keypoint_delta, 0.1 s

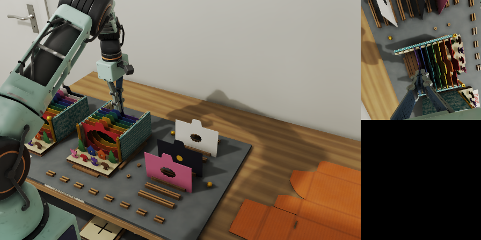R -217 669 1068, 1 100 0, -47 1 -88, 1. Base. Camera 1620, 0 56 83, 100 0 0

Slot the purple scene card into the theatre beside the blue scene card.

R501501502498500496502500504
